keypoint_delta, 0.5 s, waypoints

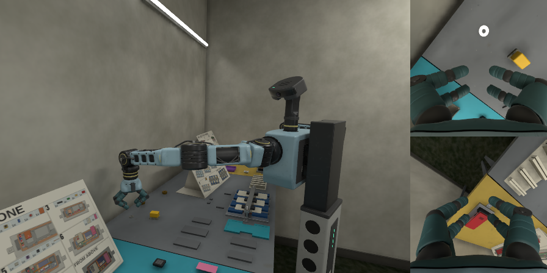R 536 361 1543, -6 99 16, -93 0 -36, 34, tips 19 -25 131, 19 25 131, -19 25 131, -19 -25 131. L -303 446 889, 0 100 0, 86 0 50, 28, tips 19 23 109, 19 -22 109, -19 -22 109, -19 22 109. Base. Camera 521, 0 15 99, 100 -2 0

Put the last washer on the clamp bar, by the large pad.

R502500499504499502496499498t500500500i500500500m500500500r500500500 L502498499496501498504501502t500500500i500500500m500500500r500500500 B519504468
